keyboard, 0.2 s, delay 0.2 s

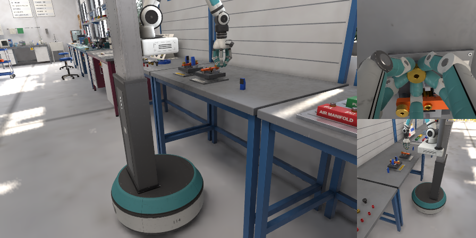R 246 223 1461, 1 100 0, -86 1 51, 18, tips 0 -17 145, 16 -5 147, 10 14 146, -10 14 147, -16 -6 146. Base. Camera 1150, -2 35 93, 100 6 0

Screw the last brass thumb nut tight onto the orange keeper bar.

> a38 r5 w22 q14 x15
